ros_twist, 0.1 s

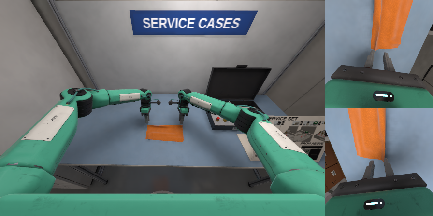R 631 -139 72, -34 5 -94, 94 11 -33, 29. L 636 111 70, -35 -3 -94, -93 10 34, 27. Base. Head 0 46. Camera 139 0 722, 69 0 -72, 0 -100 0

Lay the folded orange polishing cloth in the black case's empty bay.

right_twist: {linear: {x: -0.012, y: 0.012, z: 0.059}, angular: {x: 0.33, y: -0.39, z: 0.35}}
right_gripper: {position: 0.033}
left_twist: {linear: {x: -0.014, y: 0.032, z: 0.053}, angular: {x: -0.24, y: -0.35, z: -0.33}}
left_gripper: {position: 0.031}
cmd_vel: {linear: {x: 0.000, y: 0.000}, angular: {z: 0.00}}
head: {pan: 0.00, tilt: 0.00}
